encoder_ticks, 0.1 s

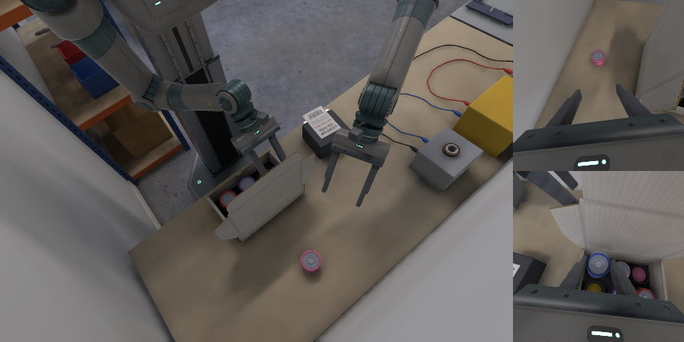R joints -12 -6 -32 119 -28 -79 24, 452 -23 115, 59 0 -81, 0 -100 0, 56. L joints 68 35 -106 93 69 -27 -1, 624 62 135, 24 -54 -81, -91 -40 0, 84. Torso joints 916. Base. Camera 818 -243 908, -45 19 -87, 60 79 -14
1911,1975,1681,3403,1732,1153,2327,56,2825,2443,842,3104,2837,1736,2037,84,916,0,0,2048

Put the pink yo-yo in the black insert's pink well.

1911,1975,1681,3404,1731,1152,2326,49,2821,2319,854,2937,3087,1712,1719,84,915,0,0,2048
